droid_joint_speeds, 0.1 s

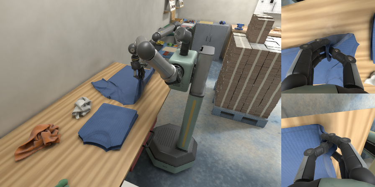R joints 145 48 -128 133 -74 40 -13, 348 -246 943, -21 -1 -98, -98 3 21, 0, tips 0 4 138, 23 -9 140, 0 18 149, -23 -9 140. L joints 155 45 -123 130 -78 56 61, 329 222 1031, -22 -3 -98, 24 97 -8, 2, tips 0 8 142, 23 -7 145, 0 -12 146, -23 -7 145. Torso joints 597. Base. Camera -97 1263 1635, 31 -77 -55, -92 -39 3

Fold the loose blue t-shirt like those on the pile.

[0.01, 0.05, -0.02, 0.00, 0.01, -0.19, -0.04, 1.00, 0.000, 0.000, 0.000, 0.000, 0.000, 0.000, 0.000, 0.000, 0.000, 0.000, 0.000, 0.000, 0.00, 0.03, -0.13, -0.09, 0.11, -0.38, -0.07, 1.00, 0.000, 0.000, 0.000, 0.000, 0.000, 0.000, 0.000, 0.000, 0.000, 0.000, 0.000, 0.000, 0.004, 0.000, 0.000, 0.00]
